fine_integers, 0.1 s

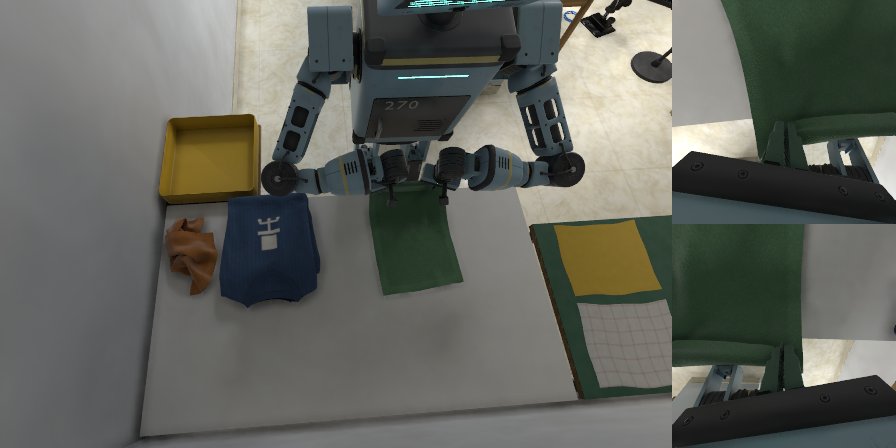R 226 -93 134, -16 -4 -99, 30 -95 -1, 4. L 226 85 134, -16 6 -99, -34 -94 0, 3. Base. Camera 712 -270 1114, -35 2 -94, 5 100 1
22625,-9331,13350,30794,4688,-2598,379,22578,8516,13413,-30549,5394,2640,336,0,0,0

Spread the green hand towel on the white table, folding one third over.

22331,-9343,13149,30736,4711,-2681,0,22277,8595,13212,-30527,5400,2701,366,1,-12,0
